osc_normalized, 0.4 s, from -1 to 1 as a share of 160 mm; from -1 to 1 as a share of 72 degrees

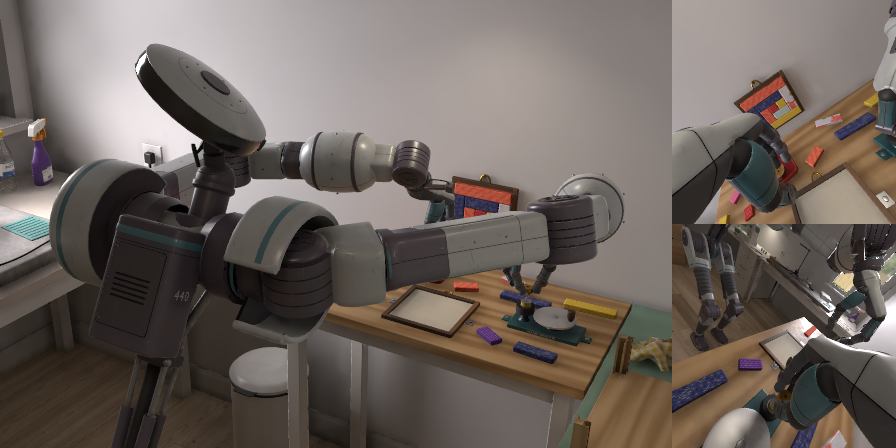R 793 -406 105, 0 0 -100, -33 94 0, 13, tips 22 41 153, 34 73 155, 9 77 154. L 799 -164 174, 0 -1 -100, -100 4 0, 35, tips 22 -31 154, 33 -86 155, 9 -86 155. Base. Camera -929 -847 1015, 80 45 -40, 49 -87 1

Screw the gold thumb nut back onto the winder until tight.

[0.000, 0.004, -0.016, 0.000, 0.000, 0.000, 1.00, 0.000, 0.000, 0.000, 0.000, 0.000, 0.000, 0.000, 0.000, 0.000, 0.000, 0.000, 0.000, 0.000, 0.000, 0.000, 0.40, 0.000, 0.000, 0.000, 0.000, 0.000, 0.000, 0.000, 0.000, 0.000, 0.000, 0.000, 0.000]
